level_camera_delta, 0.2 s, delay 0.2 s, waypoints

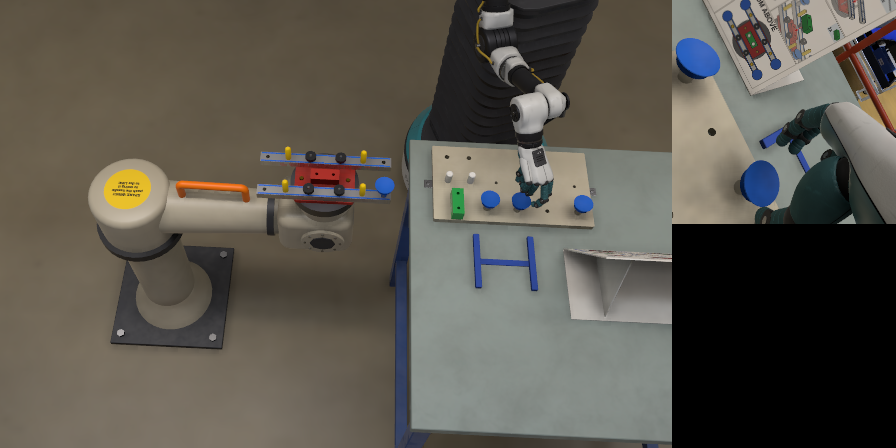R 522 1567 944, -12 99 -10, 46 -3 -89, 62, tips 15 8 124, 24 85 125, 6 85 125, -10 40 66, -21 39 60. Base. Camera 2524, 2 88 47, 100 -2 0

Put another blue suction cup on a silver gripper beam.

R492539494510500487493t500506500i500495500m500495500r500500500l500500500 B500500500
